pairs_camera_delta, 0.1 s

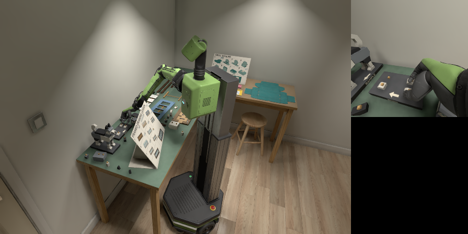R -400 40 1696, -18 98 0, -92 -17 34, 14, tips 15 26 125, 15 68 125, 6 44 70, -10 40 65. Base. Camera 1072, 2 -82 -57

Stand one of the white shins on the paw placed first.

position x=+0 y=-1 z=-1 rotation rx=+0.0 ry=-0.1 rz=-0.1 grip=-1 thumb thumb_x=+0 thumb_y=+0 thumb_z=+0 index index_x=+0 index_y=-1 index_z=+0 middle middle_x=+0 middle_y=+0 middle_z=+2 ring ring_x=+0 ring_y=+0 ring_z=+1
